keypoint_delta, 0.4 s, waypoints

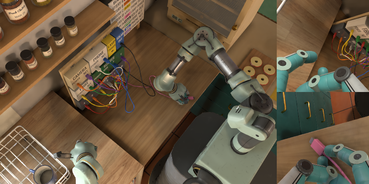R 297 1317 631, 64 77 4, -77 64 -4, 19, tips 0 28 100, 11 5 146, -11 6 146. L -198 1035 289, -27 77 58, -34 -64 69, 29, tips 0 -29 102, 17 -9 146, -17 -9 146. Base. Camera 1333, 2 89 45, 100 -2 0

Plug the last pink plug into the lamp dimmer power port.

R501502501486511498515487500t500500500i487496494m512497495 L500500500499497504502503498t500500500i500501500m500500500 B500500500
